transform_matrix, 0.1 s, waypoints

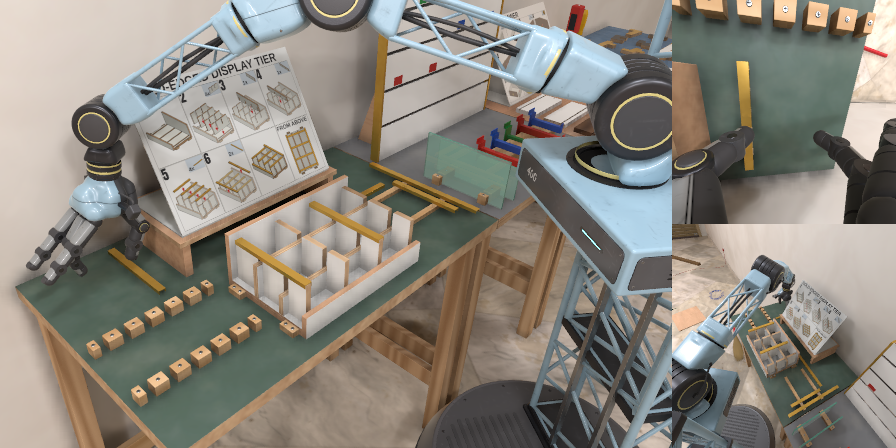R 951 -192 65, 13 10 -99, 78 61 17, 80, tips 0 -52 176, 30 125 157, 0 51 178, -30 125 157. Base. Camera 674 798 768, -15 -82 -55, -99 16 3
matrix: -0.617 0.776 0.132 0.951 0.787 0.608 0.103 -0.192 -0.001 0.167 -0.986 0.065; gripper: 0.080; thumb: 0.000 -0.052 0.176; index: 0.030 0.125 0.157; middle: 0.000 0.051 0.178; ring: -0.030 0.125 0.157
base: 0.000 0.000 0.000

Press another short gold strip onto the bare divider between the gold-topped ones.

matrix: -0.617 0.776 0.132 0.953 0.787 0.609 0.101 -0.193 -0.002 0.166 -0.986 0.051; gripper: 0.079; thumb: 0.000 -0.053 0.175; index: 0.030 0.124 0.157; middle: 0.000 0.050 0.178
